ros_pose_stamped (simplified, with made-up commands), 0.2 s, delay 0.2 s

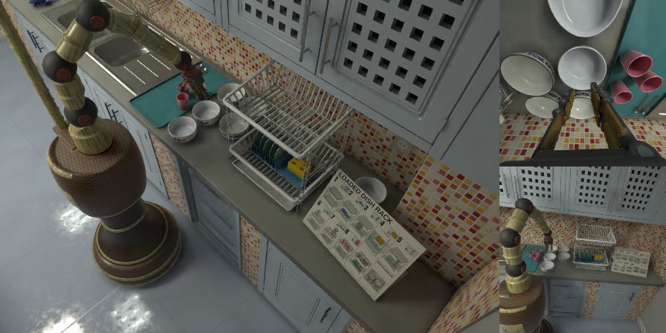R 582 -106 166, 35 3 -94, -12 99 -2, 35. Base. Camera -260 -1282 1424, 43 44 -79, 71 -70 0
pose: {position: {x: 0.5815, y: -0.1061, z: 0.1664}, orientation: {x: -0.060, y: 0.982, z: 0.002, w: 0.178}}
gripper: {position: 0.0345}
base: {forward: 0.0000, left: 0.0000, turn_left: 0.000}

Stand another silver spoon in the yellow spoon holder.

pose: {position: {x: 0.6386, y: -0.0197, z: 0.1574}, orientation: {x: -0.051, y: 0.990, z: 0.008, w: 0.133}}
